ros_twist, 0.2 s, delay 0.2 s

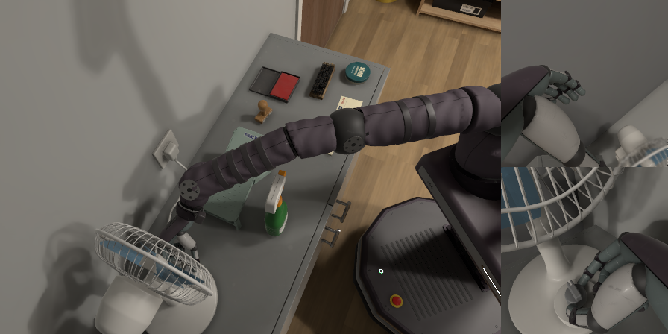R 860 -166 50, 4 68 -73, 100 -6 0, 14, tips 15 19 140, 15 61 141, 7 35 79, -9 32 70, -22 32 62. L 588 184 347, 70 -70 -13, -71 -69 -10, 114, tips 15 24 137, 21 -109 141, 4 -109 140, -13 -110 136, -28 -111 118. Camera 689 104 1006, -8 -46 -89, -94 32 -8

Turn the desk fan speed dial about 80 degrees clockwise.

right_twist: {linear: {x: 0.001, y: 0.000, z: -0.002}, angular: {x: 0.11, y: -0.01, z: -0.34}}
right_gripper: {position: 0.000}
right_thumb: {thumb_x: -0.003, thumb_y: -0.061, thumb_z: 0.023}
right_index: {index_x: -0.003, index_y: 0.055, index_z: 0.035}
right_middle: {middle_x: 0.001, middle_y: 0.000, middle_z: -0.017}
right_ring: {ring_x: 0.000, ring_y: 0.005, ring_z: -0.017}
right_little: {little_x: 0.000, little_y: 0.005, little_z: -0.013}
left_twist: {linear: {x: 0.000, y: 0.000, z: 0.000}, angular: {x: 0.00, y: 0.00, z: 0.00}}
left_gripper: {position: 0.114}
left_thumb: {thumb_x: 0.000, thumb_y: 0.000, thumb_z: 0.000}
left_index: {index_x: 0.000, index_y: 0.000, index_z: 0.000}
left_middle: {middle_x: 0.000, middle_y: 0.000, middle_z: 0.000}
left_ring: {ring_x: 0.000, ring_y: 0.000, ring_z: 0.000}
left_little: {little_x: 0.000, little_y: 0.000, little_z: 0.000}
